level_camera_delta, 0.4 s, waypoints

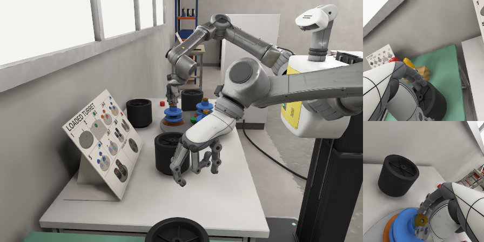R -43 418 1265, 0 100 0, -47 0 88, 22, tips 15 31 134, 26 69 135, 6 70 135, -11 44 68. L 36 333 507, 0 100 0, 88 0 48, 71, tips 12 -8 134, 26 -94 135, 7 -94 136, -11 -44 71. Base. Camera 568, 0 38 93, 100 0 0

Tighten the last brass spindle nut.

R500500501500520500485t504535485i497483494m500484493r500501495 L500500500500500500501t500500500i500500500m500500500r500500499 B500500500
